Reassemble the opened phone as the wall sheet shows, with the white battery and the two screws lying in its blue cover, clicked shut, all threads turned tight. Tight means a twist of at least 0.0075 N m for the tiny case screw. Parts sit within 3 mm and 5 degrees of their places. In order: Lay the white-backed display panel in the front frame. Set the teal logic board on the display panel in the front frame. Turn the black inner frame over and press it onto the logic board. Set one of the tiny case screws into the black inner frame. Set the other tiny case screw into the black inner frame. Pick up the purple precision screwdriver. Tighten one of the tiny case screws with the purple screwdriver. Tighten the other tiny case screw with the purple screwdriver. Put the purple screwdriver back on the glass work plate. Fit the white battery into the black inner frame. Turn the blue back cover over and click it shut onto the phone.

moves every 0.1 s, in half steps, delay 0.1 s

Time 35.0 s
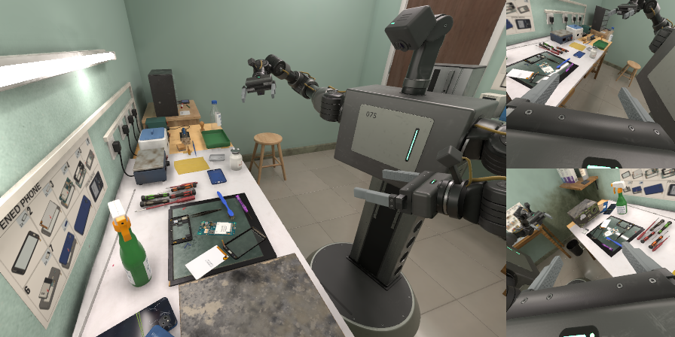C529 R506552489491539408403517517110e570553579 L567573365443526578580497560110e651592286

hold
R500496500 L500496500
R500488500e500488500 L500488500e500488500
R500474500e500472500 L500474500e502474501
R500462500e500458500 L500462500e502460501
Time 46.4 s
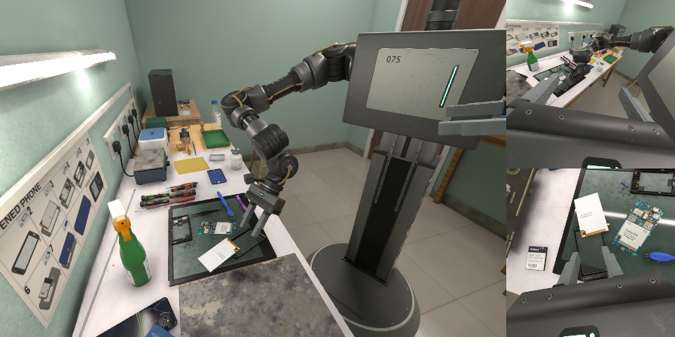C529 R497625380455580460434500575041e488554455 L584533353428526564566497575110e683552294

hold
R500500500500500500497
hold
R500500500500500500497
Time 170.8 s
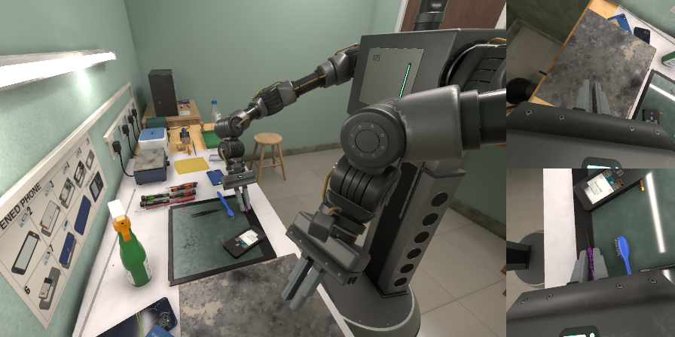C529 R494632413524582447408500460011e518555493 L514593308453582468444500583008e582508288

R502456504501504498497
R505440512506518490497
R512434523513534479497 L499496504502498501522
R513434527517542475497 L497488521506490502500
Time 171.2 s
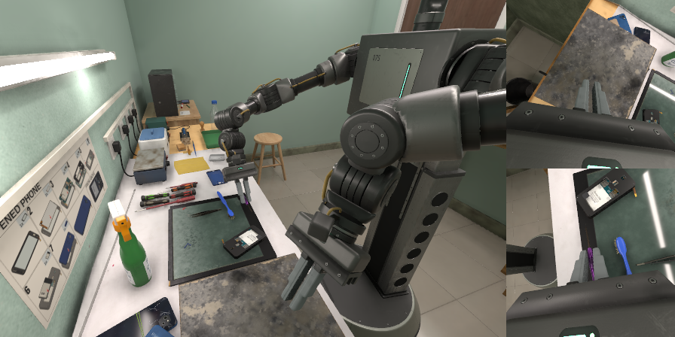C529 R495622415523582448405506468011e516553497 L514593308453582468444500583008e582508288

R515436529518546470497e487464539 L496476544512482505500
R513442525518548470497e484454531 L494462571521470510500
R510446522519548469497e485446524 L492452591528460511500
R508450515519548469504e485444514 L491446606532454512500e422428572
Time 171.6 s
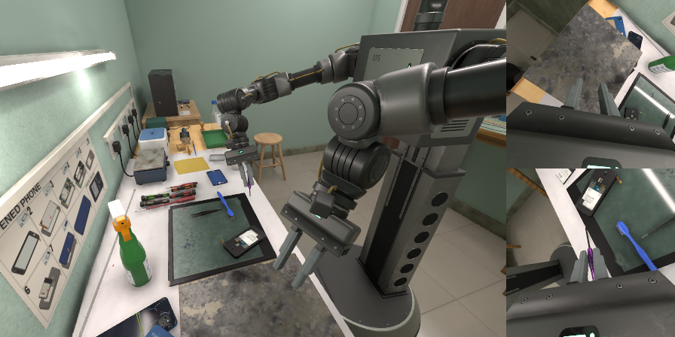C529 R498610420523584451404527503011e514547505 L513587319453583470432488572030e576504292

R505452510519550469500e488444508 L488446611534450513500e423416586
R500454506519550472500e490452499 L488448614534448513500e430410596
R500458503519548472500e492458493 L491454611535448512500e444426592
R497462497519548469500e492458485 L490454613536448513500e454438590
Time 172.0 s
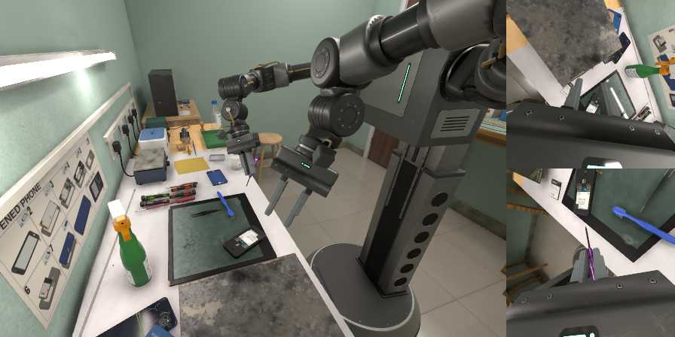C529 R498600422524586454419544540011e512536507 L511577342455586474414467539030e561488309

R497466492519548469500e493456481 L491458611536450513500e463436595
R493468486519548472500e494460474 L488462611535450514500e469440597
R490470484519548472500e496464468 L488464611535448514500
R487474481519548472500e497468461 L490468613535450512500
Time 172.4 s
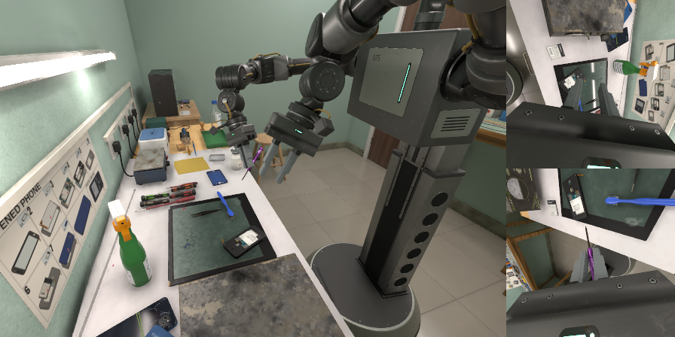C529 R497593420527586457449551569011e510527503 L509568365455587479412453497030e552475329

R484476476519548472500e500466455 L488470611535450512500
R484482470519548472500e505472449 L488474611535450514500
R481484467519550472500e504472440 L488476611535450514500e490468600
R479488463518546473500e508476433 L488480609534452513500e496470597
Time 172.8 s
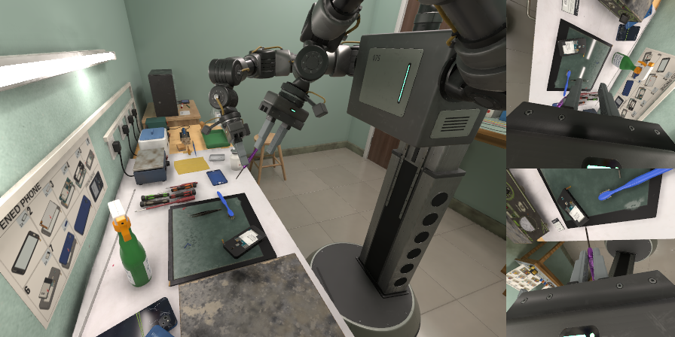C529 R494588415531586459487547588011e510520494 L506562389453587485425452454030e547469347

R476490463517544475500e512480425 L487486600532454512500
R479496466514536478500e516486427 L484506573525466511500
R482498469513530482500 L476526543518478507500
R487500475509522489500 L476532516509490502500
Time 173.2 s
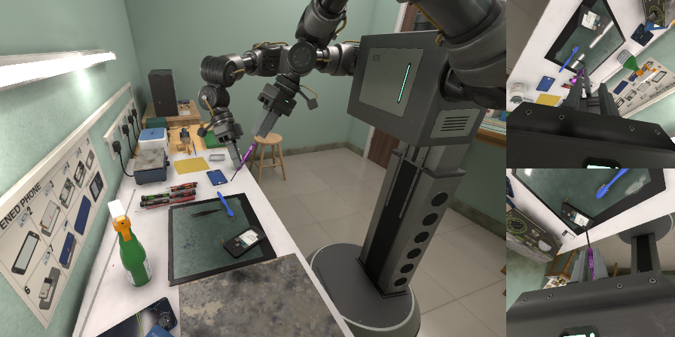C529 R490587408534585459521535591011e512516479 L503561407450586488446458427030e545467365

R490498484505514494500 L482526503
R495498493501508496500e503496487 L490516499
Re500496497 L497508500
hold
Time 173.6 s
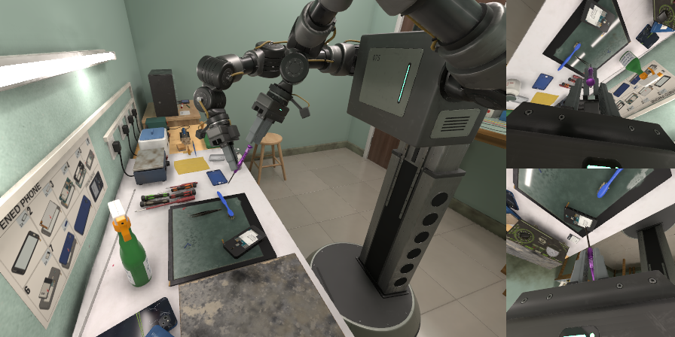C529 R488586405534584459532531590011e515516471 L500566408450586488448460424030e542472367

hold
R500500500501500498500
hold
hold
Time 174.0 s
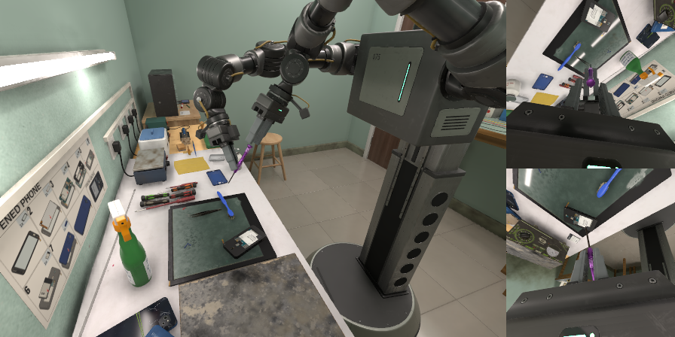C529 R488587405535584459532531590011e515515471 L500566408450586488448460425030e542472367

hold
hold
L489518498
L478538494
L472550492
